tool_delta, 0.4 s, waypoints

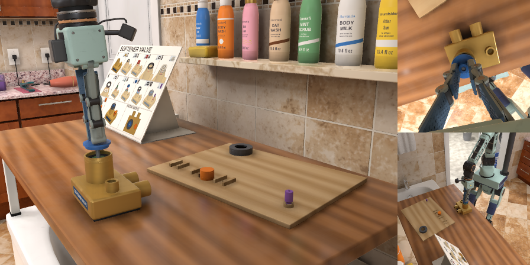R -191 167 677, 6 100 4, 49 1 -87, 18. Base. Camera 302, 0 25 97, 100 2 0

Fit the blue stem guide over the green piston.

R499500515500500500494 B500500500
